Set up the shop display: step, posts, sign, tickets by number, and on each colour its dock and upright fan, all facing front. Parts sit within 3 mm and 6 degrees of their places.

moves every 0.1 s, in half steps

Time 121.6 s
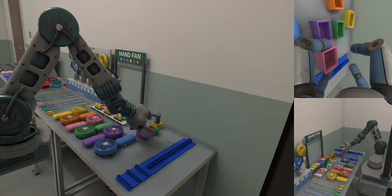C518 R509596443557558558580443480069t500449657i537500655m500537655r450500657e439500381

R425472602
R424476603
R424476603e454486545
R424476603
R422474602
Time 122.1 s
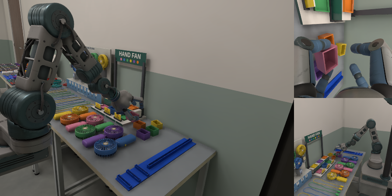C518 R489589471556558558580443481069t500449657i537500655m500537655r450500657e428495394

R424480603
R424486603
R424492603
R424498603
R423504605
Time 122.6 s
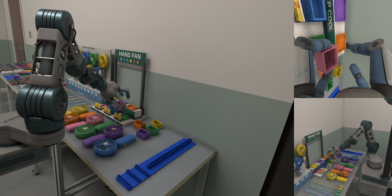C518 R468586499556559558580443480069t500449657i537500655m500537655r450500657e422497412

R421508604e468530582
R423510602
R424508601
R424510603
R424512603
